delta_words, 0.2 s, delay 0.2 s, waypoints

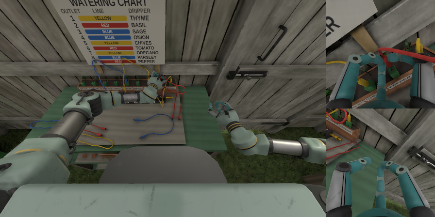R 298 471 380, -10 22 97, 99 1 10, 17, tips 0 -34 147, 8 4 147, -6 3 146. L -34 477 644, 19 19 96, 98 -3 -18, 8, tips 0 25 131, 5 1 131, -5 1 131. Base. Head 0 53. Camera 632, 0 80 60, 100 0 0

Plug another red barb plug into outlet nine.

R right 0 close 1t500499498i499500500m501500499 L left 2 down 4 near 2 tipaway 0 open 12t500487493i476509476m524510476 B500500500 E500500
